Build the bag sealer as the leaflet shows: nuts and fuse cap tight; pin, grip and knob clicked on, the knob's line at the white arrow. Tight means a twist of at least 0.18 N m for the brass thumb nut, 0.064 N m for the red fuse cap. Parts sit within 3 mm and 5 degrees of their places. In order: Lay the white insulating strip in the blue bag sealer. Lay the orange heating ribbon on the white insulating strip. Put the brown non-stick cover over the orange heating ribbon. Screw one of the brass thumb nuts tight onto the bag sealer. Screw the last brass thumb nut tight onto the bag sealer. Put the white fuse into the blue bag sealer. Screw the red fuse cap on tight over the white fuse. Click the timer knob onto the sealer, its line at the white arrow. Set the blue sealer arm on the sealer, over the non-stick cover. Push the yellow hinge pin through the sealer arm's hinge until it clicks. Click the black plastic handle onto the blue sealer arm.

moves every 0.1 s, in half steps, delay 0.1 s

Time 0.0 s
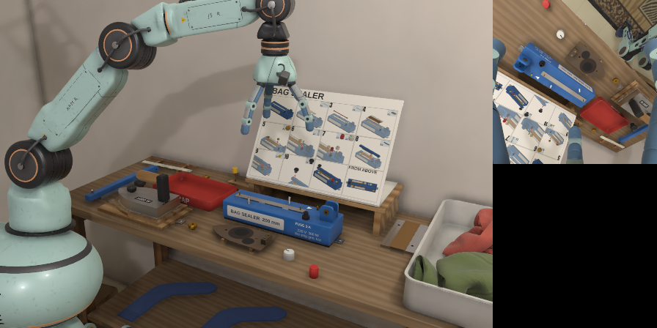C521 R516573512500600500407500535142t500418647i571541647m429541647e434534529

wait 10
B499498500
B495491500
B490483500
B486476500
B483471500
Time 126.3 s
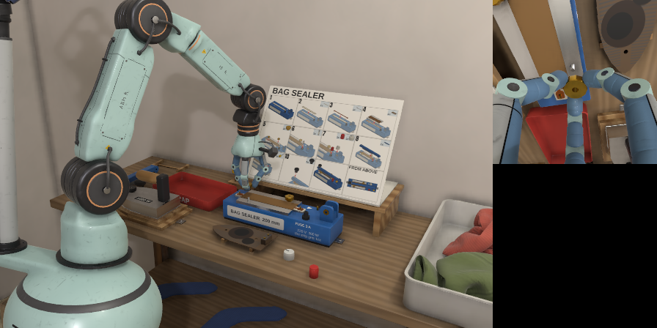C521 R502635568500600500405500469020t500483646i516509646m483510646e444520529

R502514502
R505528503502500502500
R505530503
R504522501
R500510500
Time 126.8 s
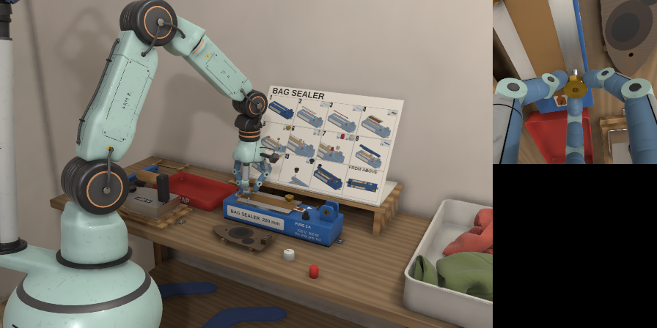C521 R503639568499600501405499469020t500483646i516509646m483510646e447522531

hold
hold
R500500500
hold
R500506500
R500510500
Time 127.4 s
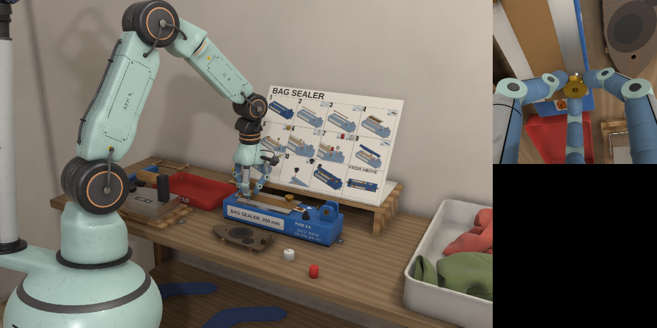C521 R503641568499600501405500469020t500483646i516509646m483510646e447522531

R500510500
R500510500
R500512500
R500512500
R500508500
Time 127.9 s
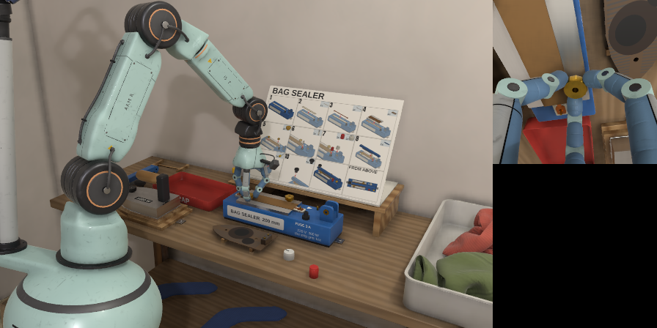C521 R503643568499600501405500469020t500483646i516509646m483510646e449523532

hold
Ri490494496m510494495
Rt500509496i489493495m511493494
Rt500510496i487492494m513492493
R500502500500508500500
R500502500500520500500
R500502500500552500500
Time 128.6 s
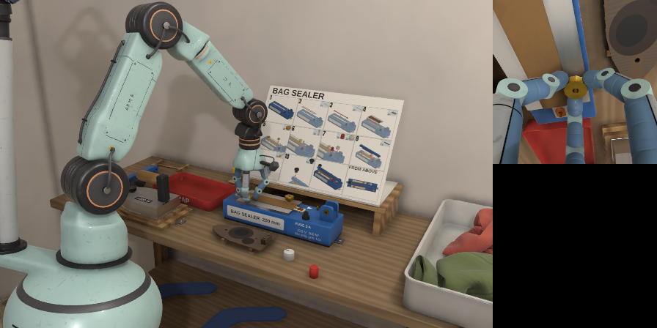C521 R503644568499600501404500472020t500484646i515509646m483510646e449524533

R500502498498588500500
R500502498498608500500
R498502500498612500500
R498502500498614500500
R498502500498614500500
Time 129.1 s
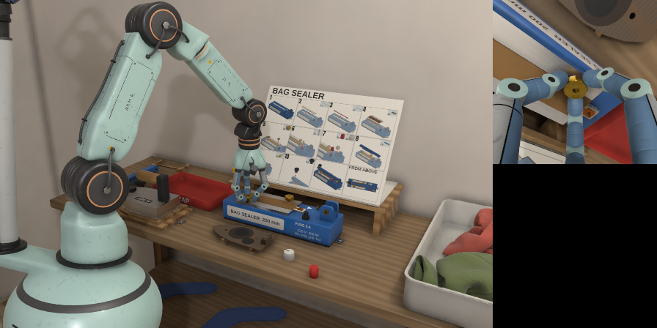C521 R502644568500600500418500557020t500483646i516509646m484510645e449524533

R498502500500612498500
R498502500500614498500
R498500502500612500500
R498502502500612502500
R498502502500612500500
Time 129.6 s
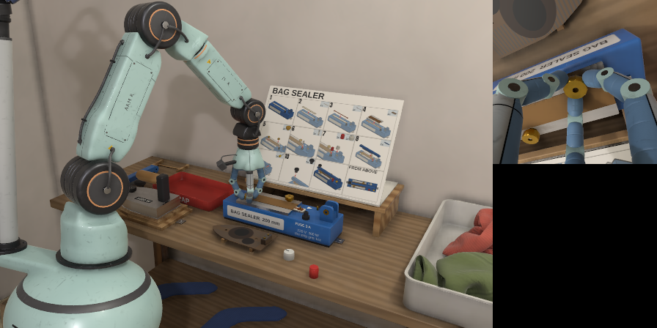C521 R502644568500600500500500600020t500483646i516509646m484510645e448523533

R500500502500612500500
R500500502500612500500
R500502502500614500500
R501502504500612500500
R503500503500612500500
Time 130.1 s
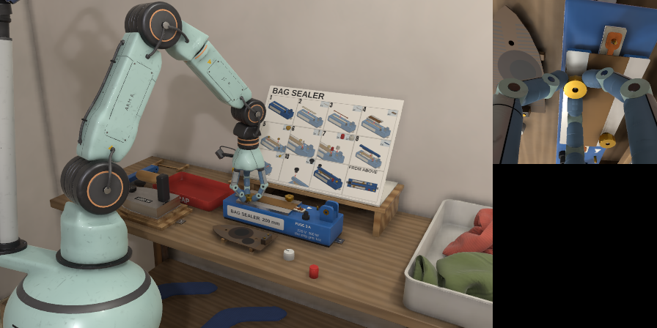C521 R502644569500600500587500549020t500483646i515509646m483510645e449524533

R502500502500614498500
R502502502500614498500t500511495i487494494m512492494
R502502502500612500500
R502500502500614500500
R502500500500614500500
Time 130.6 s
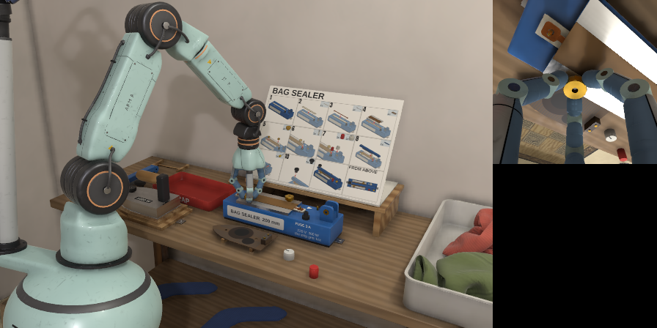C521 R502644569500600500578500438020t500483646i515509646m483509646e449524533

R502500500500612500500
R502502500500612500500
R502502500498614500500
R502500498498612500500
R502500498500610498500
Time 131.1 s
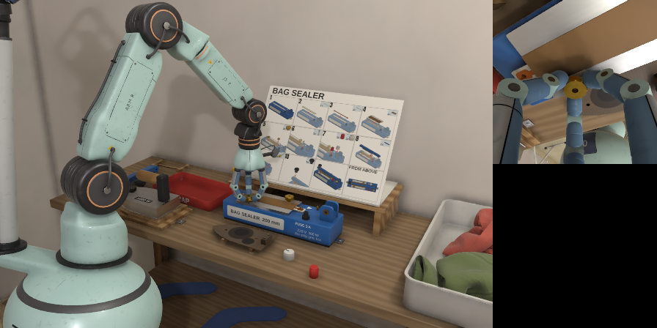C521 R502644569500600500494500400020t500483646i515509646m483509646e449524533

R502500498500596498500
R500500498500570500500
R500500500500542500500
Rt500508496i491494495m510494495
Rt500507497i492495496m509495496
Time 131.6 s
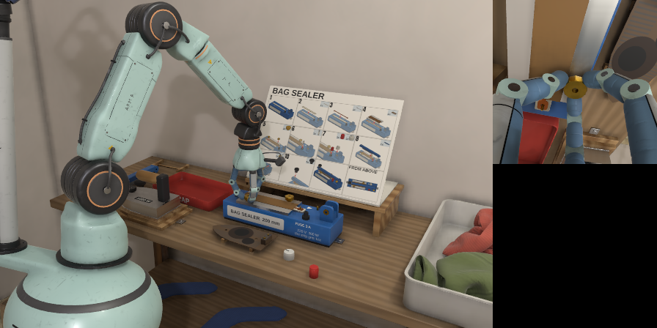C521 R503644568500600500427500431020t500483646i515509646m483509646e449524533

hold
Rt500507497i493495496m508495496
Rt500503499i497498499m504498499
R502502500500496500500t500499500i501500500m499500500
R502502500500488500500t500497500i502501500m498501500
R500500500500478500500t500495500i504502500m496502500
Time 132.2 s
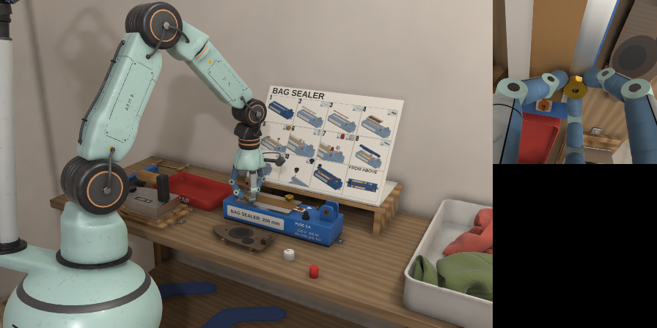C521 R503644568500600500428500430023t500482647i516510647m481510646e449524533

R500500500500448500500
R500500500500414500500
R500500502500394500500t500498500i502501500m501500500
R498500502500388500500
R498498500500386500500m501500500
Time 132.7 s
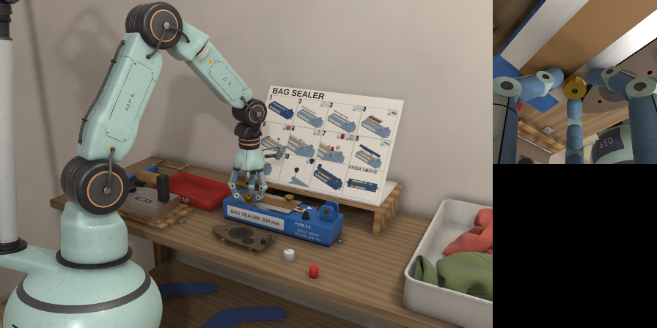C521 R503644569500600500490500401031t500477647i520512647m479512646e449524533

R498498500500388502500t500499500
R498500500500390502500
R500500500500388500500
R498498500500386500500
R498498500500388500500
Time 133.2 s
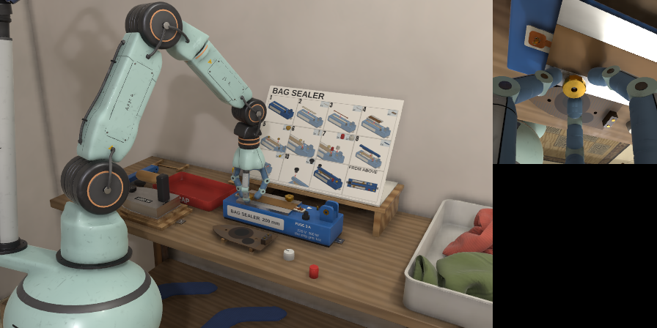C521 R502644569500600500582500443031t500476647i520512647m480512646e449524533

R498500500500388500500
R500500500500388500500
R500500498500386502500
R500498498500386502500
R500498498500386500500
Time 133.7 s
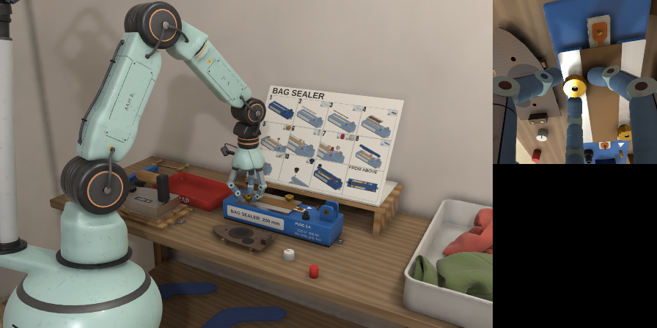C521 R502644569500600500590500544031t500476647i520512647m480512646e448523533

R500500498500386500500
R500500500500388500500
R500498500500388500500
R500498498500388500500
R502500498500388502500
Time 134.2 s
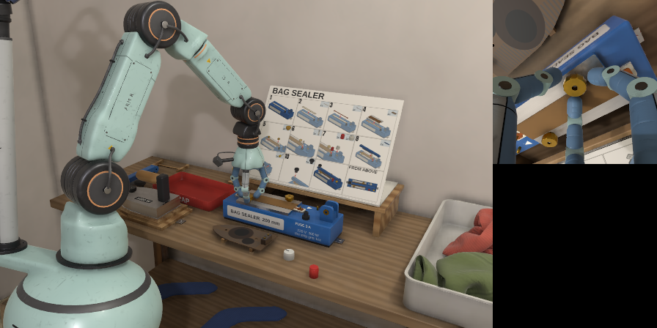C521 R502643568500600500506500600031t500476647i520512647m480512646e448523532

R502500500500386502500
R502500500500386500500
R502498500500386500500
R502498500500386500500
R502500500500388500500
